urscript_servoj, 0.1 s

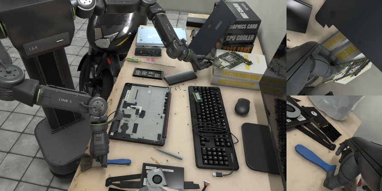R joints 81 2 -107 61 47 -73 108, 645 -3 30, 10 4 -99, 84 -54 7, 25, tips 13 13 90, 14 66 92, 5 36 62, -8 34 55, -18 33 50. L joints 49 83 -75 90 12 -56 -77, 488 670 114, 56 81 16, -8 -14 99, 0, tips 13 -36 104, 20 -45 105, 5 -45 105, -9 -36 47, -18 -35 43. Torso joints 643. Camera 1103 -155 798, -60 40 -69, 56 83 1
servoj([1.4124, 0.0355, -1.8666, 1.0574, 0.8202, -1.2747, 1.8880]) # right
rq_move(175) # right
set_thumb([0.013, 0.013, 0.090]) # right
set_index([0.014, 0.066, 0.092]) # right
set_middle([0.005, 0.036, 0.062]) # right
set_ring([-0.008, 0.034, 0.055]) # right
set_little([-0.018, 0.033, 0.050]) # right
servoj([0.8586, 1.4402, -1.3125, 1.5636, 0.2132, -0.9761, -1.3454]) # left
rq_move(255) # left
set_thumb([0.013, -0.036, 0.104]) # left
set_index([0.020, -0.045, 0.105]) # left
set_middle([0.005, -0.045, 0.105]) # left
set_ring([-0.009, -0.036, 0.047]) # left
set_little([-0.018, -0.035, 0.043]) # left
set_torso([0.643])

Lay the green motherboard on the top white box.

set_thumb([0.014, 0.013, 0.090]) # right
servoj([0.8553, 1.4364, -1.3137, 1.5619, 0.2079, -0.9778, -1.3396]) # left
set_thumb([0.019, -0.071, 0.082]) # left
set_index([0.016, -0.029, 0.097]) # left
set_middle([0.003, -0.025, 0.092]) # left
